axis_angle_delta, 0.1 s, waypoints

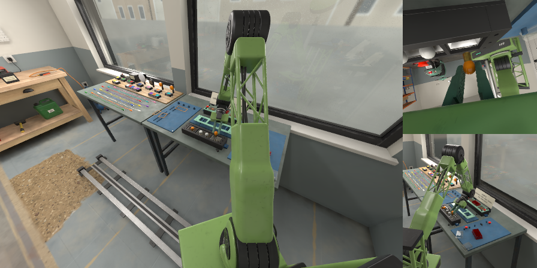R 600 -89 903, -71 46 -53, -55 -83 2, 22. Base. Head -16 42. Camera 21 172 1474, 71 -20 -67, -28 -96 0

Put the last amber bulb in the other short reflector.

position: -0.2 -0.2 -2.2; rotation: 0.95 -0.29 0.15 0.9; gripper: 1.4
base: 0.0 0.0 0.0
head: -0.5 -0.1
